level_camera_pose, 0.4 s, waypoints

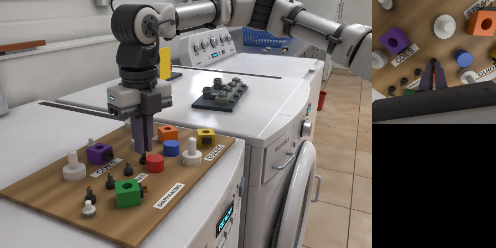R -81 270 579, 1 100 0, 77 -1 64, 7. Base. Camera 317, 0 36 93, 100 0 0
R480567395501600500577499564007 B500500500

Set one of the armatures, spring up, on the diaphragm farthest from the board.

R484557405501600500577499564000
